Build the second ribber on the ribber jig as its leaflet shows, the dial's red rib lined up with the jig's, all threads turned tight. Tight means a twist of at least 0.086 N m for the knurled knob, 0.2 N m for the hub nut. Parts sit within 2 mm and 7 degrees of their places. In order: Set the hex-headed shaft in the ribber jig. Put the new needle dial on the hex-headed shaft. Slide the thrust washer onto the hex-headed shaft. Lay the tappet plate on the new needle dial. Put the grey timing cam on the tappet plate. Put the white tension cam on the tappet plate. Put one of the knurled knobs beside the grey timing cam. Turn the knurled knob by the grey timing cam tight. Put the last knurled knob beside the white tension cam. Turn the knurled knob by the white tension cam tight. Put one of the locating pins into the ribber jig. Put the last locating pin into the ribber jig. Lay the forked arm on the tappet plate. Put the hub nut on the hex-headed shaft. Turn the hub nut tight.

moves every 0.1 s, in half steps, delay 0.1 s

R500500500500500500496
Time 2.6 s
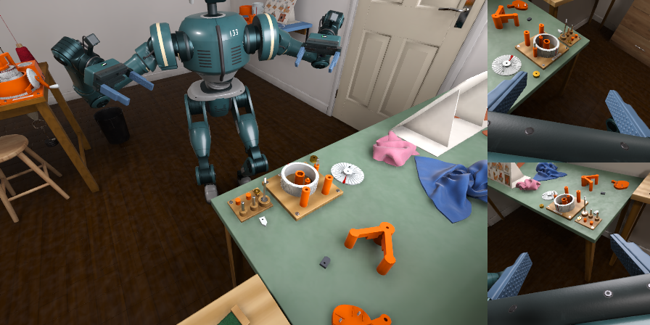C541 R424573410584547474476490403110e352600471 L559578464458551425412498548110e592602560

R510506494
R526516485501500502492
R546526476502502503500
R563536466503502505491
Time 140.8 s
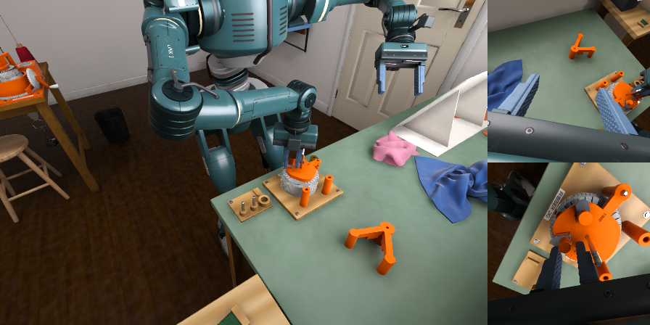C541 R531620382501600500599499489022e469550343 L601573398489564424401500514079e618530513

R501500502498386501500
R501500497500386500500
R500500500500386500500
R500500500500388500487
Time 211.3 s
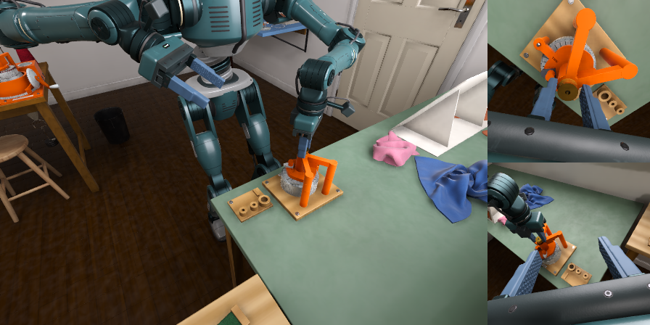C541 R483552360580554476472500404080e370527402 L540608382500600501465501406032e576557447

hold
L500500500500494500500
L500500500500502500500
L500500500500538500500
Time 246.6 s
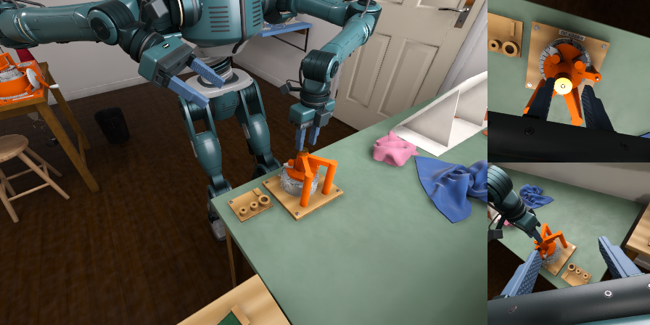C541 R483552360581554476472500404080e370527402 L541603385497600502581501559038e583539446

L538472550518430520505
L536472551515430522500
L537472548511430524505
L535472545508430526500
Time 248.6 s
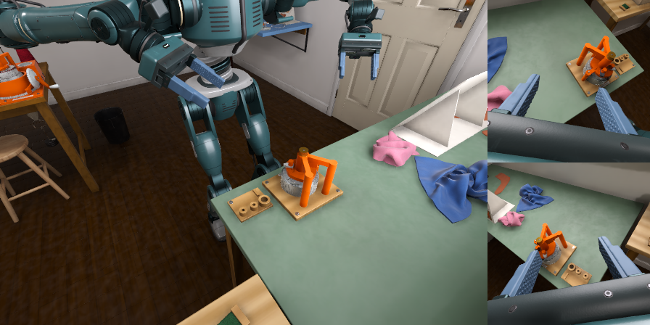C541 R483552360581554476472500404080e370527402 L583573425488564424401499514078e602529540

hold
hold
hold
hold
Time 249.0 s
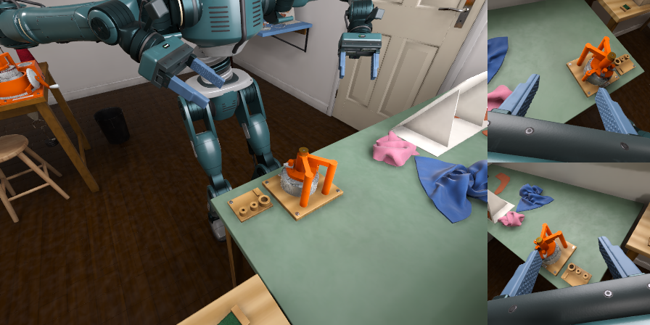C541 R483552360580554476472500404080e370527402 L584573425488564424401499514078e602529540

hold
hold
hold
hold
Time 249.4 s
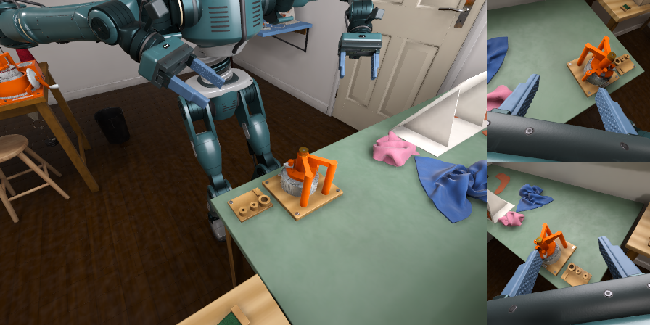C541 R483552360580554476472500404080e370527402 L584573425488564424401499514078e602529540

hold
hold
hold
hold
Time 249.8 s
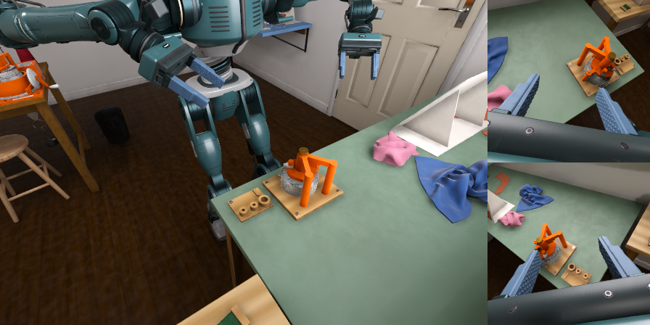C541 R483552360580554476472500404080e370527402 L584573425488564424401499514078e602529540

done
